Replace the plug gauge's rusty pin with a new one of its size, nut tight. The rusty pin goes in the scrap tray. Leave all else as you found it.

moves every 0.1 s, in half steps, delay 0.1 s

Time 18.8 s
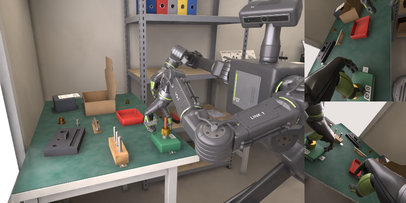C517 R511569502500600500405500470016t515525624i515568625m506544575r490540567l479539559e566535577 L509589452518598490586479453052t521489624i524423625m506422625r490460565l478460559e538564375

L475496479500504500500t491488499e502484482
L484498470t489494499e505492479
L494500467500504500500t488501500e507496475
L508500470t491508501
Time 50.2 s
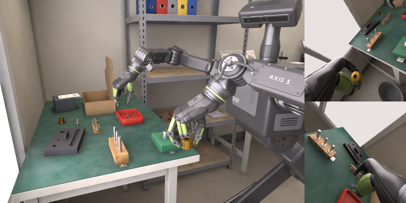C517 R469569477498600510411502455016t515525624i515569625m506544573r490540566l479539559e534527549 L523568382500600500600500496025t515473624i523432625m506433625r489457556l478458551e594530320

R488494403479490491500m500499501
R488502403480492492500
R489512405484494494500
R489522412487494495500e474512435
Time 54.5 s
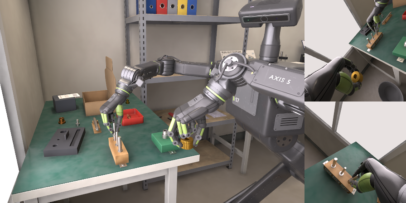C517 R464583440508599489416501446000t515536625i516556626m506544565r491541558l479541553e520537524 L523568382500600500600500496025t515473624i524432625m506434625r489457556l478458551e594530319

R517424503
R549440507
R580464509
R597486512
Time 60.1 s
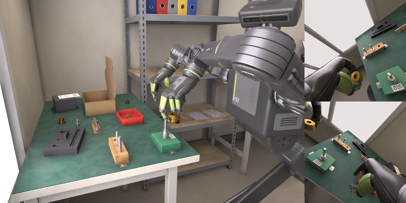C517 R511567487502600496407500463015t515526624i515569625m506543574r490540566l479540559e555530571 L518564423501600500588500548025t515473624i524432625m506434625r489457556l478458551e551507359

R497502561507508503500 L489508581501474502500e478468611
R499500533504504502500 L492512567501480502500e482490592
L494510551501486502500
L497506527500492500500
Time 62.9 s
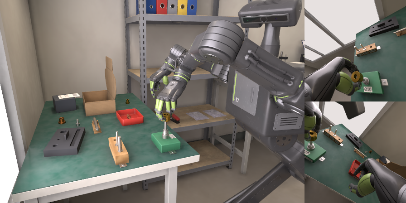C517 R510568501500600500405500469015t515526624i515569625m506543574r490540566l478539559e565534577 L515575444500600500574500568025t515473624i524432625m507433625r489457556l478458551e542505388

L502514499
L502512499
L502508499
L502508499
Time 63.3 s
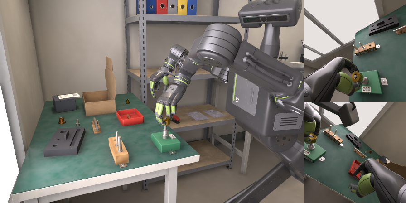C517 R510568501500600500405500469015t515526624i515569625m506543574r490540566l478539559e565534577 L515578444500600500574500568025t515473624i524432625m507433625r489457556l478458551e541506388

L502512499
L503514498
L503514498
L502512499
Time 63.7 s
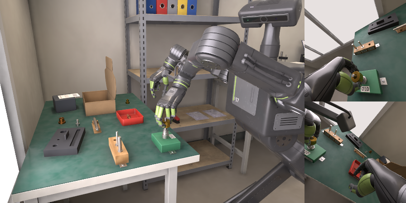C517 R510568501500600500405500469015t515526624i515569625m506543574r490540566l478539559e565534577 L515581444500600500574500568025t515473624i524432625m507433625r489457556l478458551e541508389

L502512499
L502512499
L502512499
L502512499
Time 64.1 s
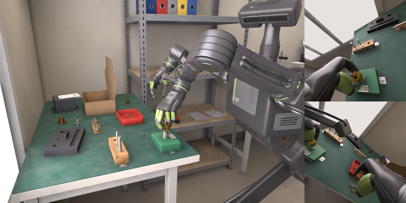C517 R510568501500600500405500469015t515526624i515569625m506543574r490540566l478539559e565534577 L515584444500600500574500568025t515473624i524432625m507433625r489457556l478458551e540509389

L502508496500514500500
L502504496500530500500
L500502497500538500500
L500502497500538500500
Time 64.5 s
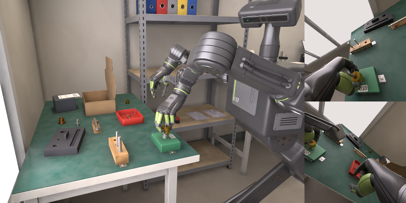C517 R510568501500600500405500469015t515526624i515569625m506543574r490540566l478539559e565534577 L515586444500600500580500560025t515473624i524432625m507433625r489457556l478458551e539510387

L500504497501538502500
L499504498501538502500
L499504498500538500500
L499502498500538500500
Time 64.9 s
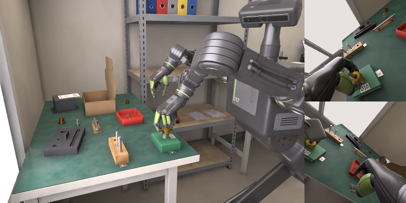C517 R510568501500600500405500469015t515526624i515569625m506543574r490540566l478539559e565534577 L515587444500600501595500531025t516473624i524432625m507434625r489457556l478458551e541511378

L499502498500538500500t503471489i497517495m499511496
L498502497500538500500
L498502497500524500500
L500502497500508500500
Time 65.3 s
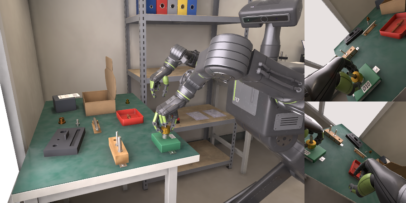C517 R510568501500600500405500469015t515526624i515569625m506543574r490540566l478539559e565534577 L515587444500600501600500507025t516474624i523432625m506434625r489457556l478458551e542512372

hold
hold
L499502498499500498500t501483495i499509497m500506498
L496502498499502498500t500498500i500501500m500501500
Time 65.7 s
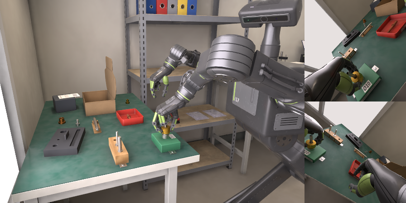C517 R510568501500600500405500469015t515526624i515569625m506543574r490540566l478539559e565534577 L515587444500600500600500503025t516474624i522432625m506435625r489457556l478458551e543512371

Lt500502500i500498500m500498500
L496504498t500503500i500495500m500495500
L492508499502498489500t500508499i500490500m500490500r500501502l500501501
L486510498501498477500t499508499i501492500m500490500r500501504l500502504
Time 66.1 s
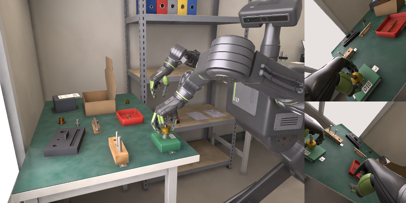C517 R510568501500600500405500469015t515526624i515569625m506543574r490540566l478539559e565534577 L514587444501600500600499502034t516479625i522429625m506431625r490457556l478458551e542512371

L483508490502498472500t499507499i501496500l501503504
L482506486501500474500t499503500r500501506l501501505e500510490
L484502482501498484500
L483500480t499497500r500501505l500500503
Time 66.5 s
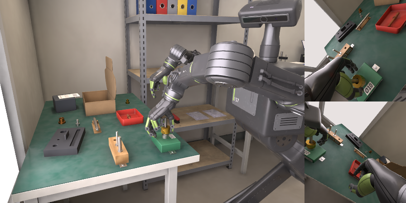C517 R510568501500600500405500469015t515526624i515569625m506543574r490540566l478539559e565534577 L511589442521598500598479503053t515491624i523423625m506423625r490459563l479460556e542516369

L482498481500496500500t500494500r500500502
L477498485t501492500r500500502l500500502
L474496494501496502500t501491500
L473496504501496502500t503490500l501500501
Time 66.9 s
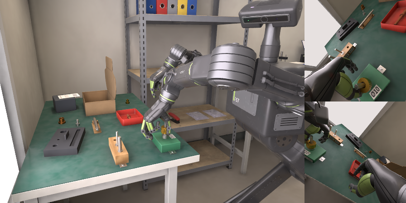C517 R510568501500600500405500469015t515526624i515569625m506543574r490540566l478539559e565534577 L507590439522598501598478505051t512489624i523423625m506423625r490459565l478461559e542516367

L479498515t504491500
R502498499 L487498524500496500500t506493500
L500498527t506496501
L511500529501496502500t507500501
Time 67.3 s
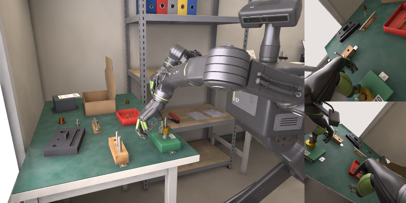C517 R510568501500600500405500469015t515526624i515569625m506543574r490540566l478539559e565534577 L502589442522598501597478507040t512478623i523423625m506423625r490459566l479461559e541517370

L522502524500496503500t507504501
L530504518498496501500t506508501
L536506506t503512501e500490510
L540506494500498500500t499515501
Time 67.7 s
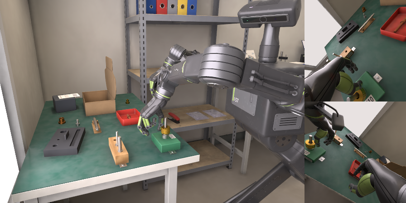C517 R510568501500600500405500469015t515526624i515569625m506543574r490540566l478539559e566534577 L505589447521598502597479509034t522472623i523423625m506423625r490459566l479461559e540517374

L535506480498498501500t494516501
L522502469498498501500t492514501
L509500464500496503500t488507500
L496498466501496502500
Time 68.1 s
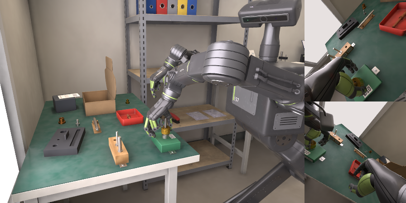C517 R510568501500600500405500469015t515526624i515569625m506543574r490540566l478539559e565533577 L511589443521598502597479512055t523493625i523423625m506423625r490459566l479461559e541515372

L486498473t489494499
L479500481500498500500t493492499
L477500492t496491500
L477498502500498500500t500492500
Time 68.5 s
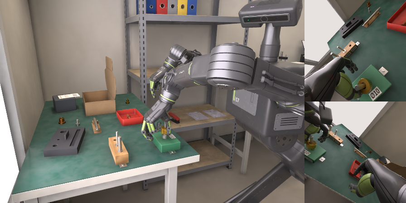C517 R510568501500600500405500469015t515526624i515569625m506543574r490540566l478539559e565534577 L507590438521598503597479514051t510489624i523423625m506423625r490459566l479461559e542516368

L482496513500496500500t503495500
L488498518t506497500
L497498524501496502500t507498501
L508500529t509500501
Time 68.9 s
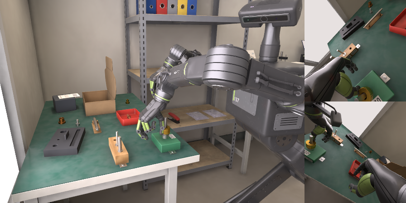C517 R510568501500600500405500469015t515526624i515569625m506543574r490540566l478539559e565534577 L503589441521598503596479516041t508479623i523423625m506423625r490459566l479461559e540517372

L520500528500496500500t510504501e494492526
L530504521t510508502
L537506511498498501500t508513502
L542506497498498501500t503517502
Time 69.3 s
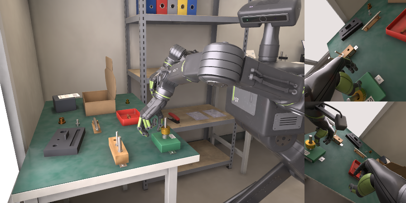C517 R510568501500600500405500469015t515526624i515569625m506543574r490540566l478539559e566534577 L505589446521598504596478518034t521472623i523423625m506423625r490459566l479461559e540516375

L536504482498496501500t496517501
L525502473t495513500
L511500467500498500500t490506500
L500500466500498500500t489500500
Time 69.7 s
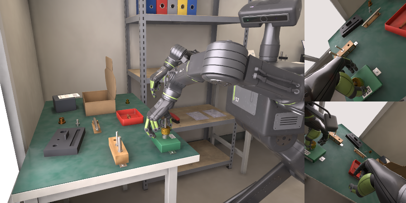C517 R510568501500600500405500469015t515526624i515569625m506543574r490540566l478539559e565533577 L511590443521598504596479520055t524493624i523423625m506423625r490459566l479461559e540515373

L489500471500496500500t491495500
L481500477t493491500
L475498489501496502500t497490500
L474498499t500490500
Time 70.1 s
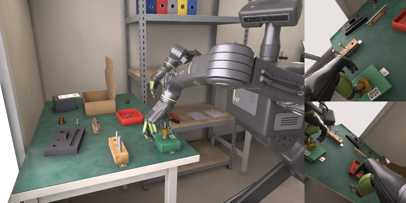C517 R510568501500600500405500469015t515526624i515569625m506543574r490540566l478539559e565534577 L507590438521598505595479522052t510490624i523423625m506423625r490459566l479461559e542516369

L480498510500498500500t503492500
L486498518500496500500t505492500e493496525
L494498526t507494500
L505498528500496500500t508498500
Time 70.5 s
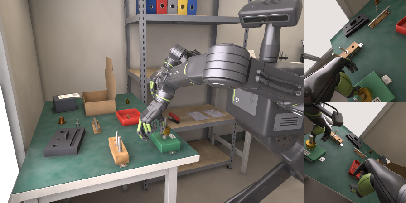C517 R510568501500600500405500469015t515526624i515569625m506543574r490540566l478539559e565534577 L503590440520598505595479524042t509480624i523423625m506423625r490459566l479461559e541516371

L519500526t509502501
L527502520498498501500t508507501
L535504512498496501500t506511502
L540506501t501515502
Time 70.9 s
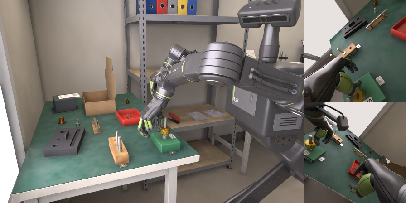C517 R510568501500600500405500469015t515526624i515569625m506543574r490540566l478539559e566534577 L505589445520598506594479526033t521471623i523423625m506423625r490459566l479461559e540516376

L537506486500498500500t495517501
L530502476500498503500t493515500
L526496481496498512500t492509500
L524492493493500522500t491502500
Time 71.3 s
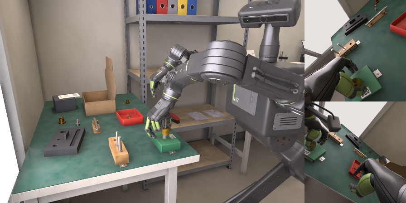C517 R510568501500600500405500469015t515526624i515569625m506543574r490540566l478539559e565534577 L511590443519598506594481529053t523491624i523423625m506423625r490459566l479461559e540515374

L523488505491502526500t491496500
L521486512490500524500t496493500
L513490508494500516500t499493500
L506494501
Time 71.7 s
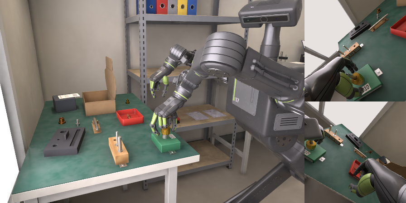C517 R510568501500600500405500469015t515526624i515569625m506543574r490540566l478539559e565534577 L515588444501600500596499529049t514487624i523423625m506423625r490459566l479461559e541510378

L502498496500500500500
hold
L502500499500500497500
L497502500504500488500e501502494
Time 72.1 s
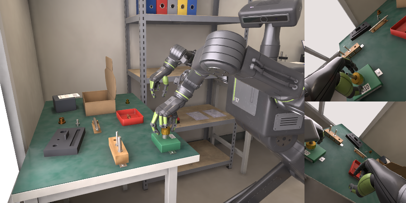C517 R510568501500600500405500469015t515526624i515569625m506543574r490540566l478539559e565534577 L514588444500600500596500529046t514484624i523423625m506423625r490459566l479461559e541510379

L491506494508500480500
L487508485509500474500
L487508478509500474500
L488502477507498485500
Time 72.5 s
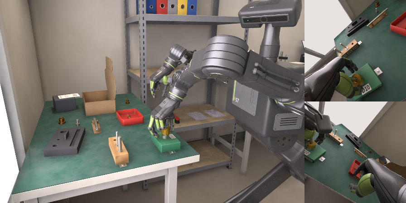C517 R510568501500600500405500469015t515526624i515569625m506543574r490540566l478539559e565534577 L513590442518598505594481528049t515487624i523423625m506423625r490459566l479461559e541514374

L489500474502496496500t500496500
L485498476500496500500t500494500
L479498478498496501500t501492499
L474498487498494501500t502491499
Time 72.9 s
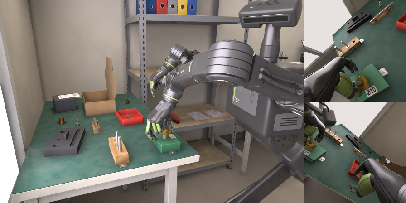C517 R510568501500600500405500469015t515526624i515569625m506543574r490540566l478539559e565534577 L510590438521598506593478530051t513489624i523423625m506423625r490459566l479461559e542515370

L472498495t503491499
L476498507501494502500t505492500
L481498518501494502500
L493498527500494500500t507498501
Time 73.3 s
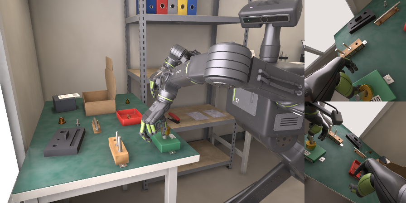C517 R510568501500600500405500469015t515526624i515569625m506543574r490540566l478539559e565534577 L505590437520598507592479534041t511479623i523423625m506423625r490459566l479461559e541516371

L504498529t507502501e492494533
L515500528498496501500t507506501
L526502523500494503500t505510501
L535502512t502514502
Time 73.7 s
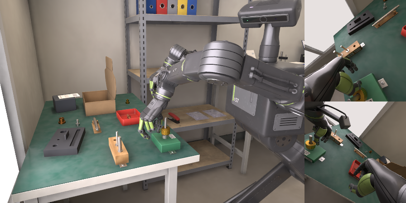C517 R510568501500600500405500469015t515526624i515569625m506543574r490540566l478539559e565534577 L504589443520598508590478537033t520471623i523423625m506423625r490459566l479461559e540515376

L539502499498496501500t497516502
L534502486498496501500t493516501
L527500476498496501500t492512500
L514500468500496500500t491506500
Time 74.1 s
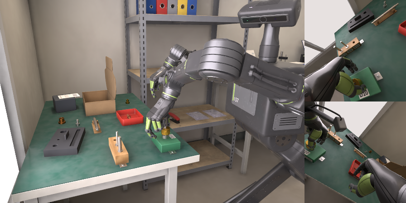C517 R510568501500600500405500469015t515526624i515569625m506543574r490540566l478539559e565534577 L511590443519598508589479540051t524489625i523423625m506423625r490459566l479461559e540514377

L504500468500496500500t490499500
L492500471500496500500t491495500
L485498476498496501500t494492499
L480498485500496500500t498491499
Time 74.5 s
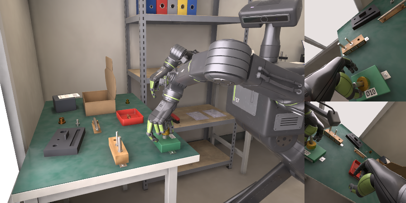C517 R510568501500600500405500469015t515526624i515569625m506543574r490540566l478539559e565534577 L510590437519598509588479543054t511492624i523423625m506423625r490459566l479461559e541514372

L477498495500496500500t501492500
L477498506500494500500t503494500
L483498517t505495500
L491498526501496502500t507498501e492494530
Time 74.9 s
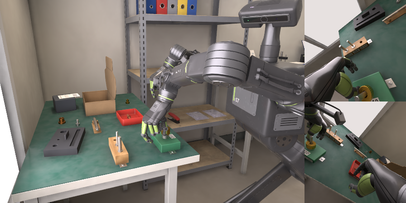C517 R510568501500600500405500469015t515526624i515569625m506543574r490540566l478539559e565534577 L505590436519598509586479546044t507482623i523423625m506423625r490459566l479461559e541515372

L502500530501494502500t509501501e492494533
L515500531t510505502
L527502527500496500500t510510502
L537504518499496498500t506515502
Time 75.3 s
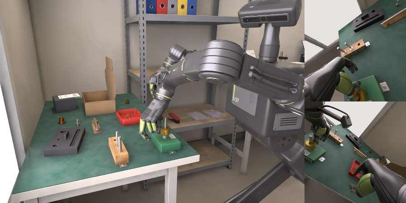C517 R509568501500600500405500469015t515526624i515569625m506543574r490540566l478539559e565534577 L504589441518598511585479548032t517471623i523423625m506423625r490459566l479461559e540515377

L542504504497496500500t500518501
L538502488498496501500t495517501
L528500477498496501500t493512500
L517500468500496500500t492505500
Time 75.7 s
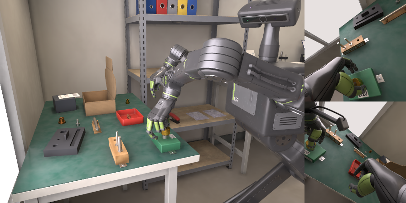C517 R510568502500600500405500469015t515526624i515569625m506543574r490540566l478539559e566534577 L511590442518598511583479552052t525490625i523423625m506423625r490459566l479461559e540514378

L507500468500496500500t491499500
L495500472500496500500t492495500
L485498476500496500500t494492500
L480498485500496500500t498491500
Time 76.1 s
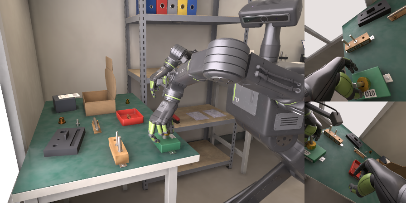C517 R510568501500600500405500469015t515526624i515569625m506543574r490540566l478539559e565534577 L511590436518598511581479554056t512494624i523423625m506423625r490459566l479461559e541514373

L475498493501494502500t501490500
L476498505t504491500
L480498517500494500500t507492500
L490498524t509495500
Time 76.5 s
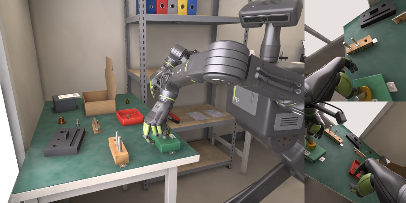C517 R510568501500600500405500469015t515526624i515569625m506543574r490540566l478539559e565534577 L506590435517598512580479557044t507482624i523423625m506423625r490459566l479461559e541515373

L500500532500496500500t509500501
L514502530500494500500t509505501e495492531
L526502526t507510502e497492527
L534502517498496501500t504515502
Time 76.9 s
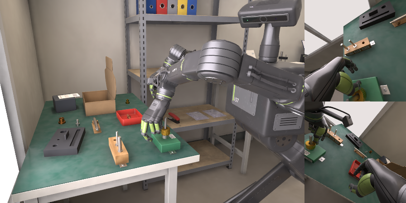C517 R509568501500600500405500469015t515526624i515569625m506543574r490540566l478539559e565534577 L505590440517598513577479560033t519471623i523423625m506423625r490459566l479461559e539515378

L540502508498496501500t498517502
L539502492500496500500t494518501
L534502483498498501500t492515501
L529496489491498509500t490508500
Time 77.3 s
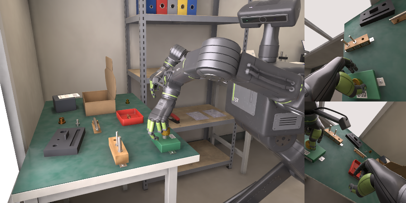C517 R510568502500600500405500469015t515526624i515569625m506543574r490540566l478539559e565534577 L511590442516598513575479563051t526489624i523423625m506423625r490459566l479461559e539514380

L522492504486500518500t490500500
L516488518482502520500t492495500
L510486525482500520500t497492500
L507490517489500513500t500493500
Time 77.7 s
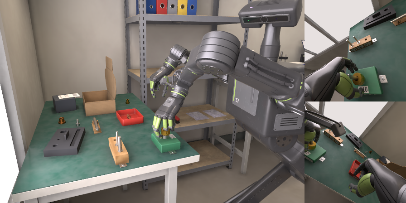C517 R510568501500600500405500469015t515526624i515569625m506543574r490540566l478539559e565534577 L515588443504600503577495564052t513490625i523423625m506423625r490459566l479461559e540510385

hold
Lt501497499
L501498494500500500500
Lt501499500
